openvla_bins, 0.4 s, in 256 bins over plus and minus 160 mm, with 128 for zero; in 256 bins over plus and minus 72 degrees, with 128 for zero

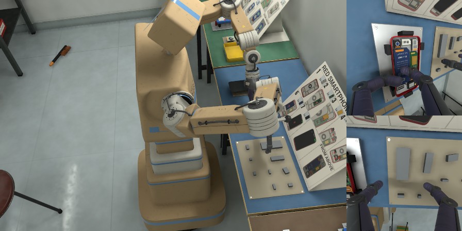R 372 102 1366, 8 64 77, 8 76 -64, 89, tips 0 -55 146, 0 51 147. L 361 -32 1500, 12 92 36, 4 36 -93, 0, tips 0 0 145, 0 -11 109. Base. Camera 1201, -9 -64 -77

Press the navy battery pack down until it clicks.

128 128 128 128 128 128 164 128 131 128 128 125 128 128 123 122 128 128 128 0 128 128 129 128 128 128 128 128 128
